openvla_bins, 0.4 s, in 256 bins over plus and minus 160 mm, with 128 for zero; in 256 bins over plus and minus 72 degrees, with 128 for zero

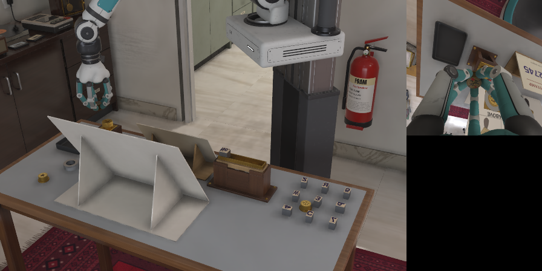R -350 -105 1668, 3 87 49, 49 41 -77, 23, tips 0 -19 146, 18 -6 145, 12 16 146, -12 17 146, -20 -6 146. Base. Camera 880, -3 -87 -48

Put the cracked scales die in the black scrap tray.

84 147 172 129 151 140 14 128 130 127 124 129 126 126 126 126 130 126 126 131 129 126 128 128 128
